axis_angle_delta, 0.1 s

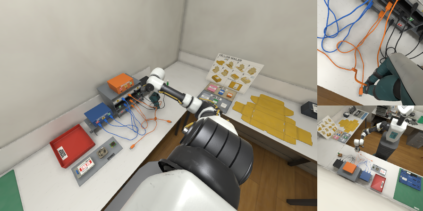R 351 -422 210, -53 5 -85, 84 -7 -53, 0, tips 14 42 126, 17 51 125, 7 45 62, -10 43 56, -22 42 51. Base. Head -50 48. Camera 42 -66 748, 43 -51 -75, -77 -64 0

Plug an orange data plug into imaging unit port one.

position: 0.4 -0.2 -0.2; rotation: 0.50 0.86 0.00 0.2; thumb: 0.2 1.8 -0.7; index: 0.3 -1.5 -0.7; middle: 0.0 0.0 0.0; ring: 0.0 0.0 0.0; little: 0.0 0.0 0.0
base: -1.0 0.7 0.0
head: 0.2 0.0
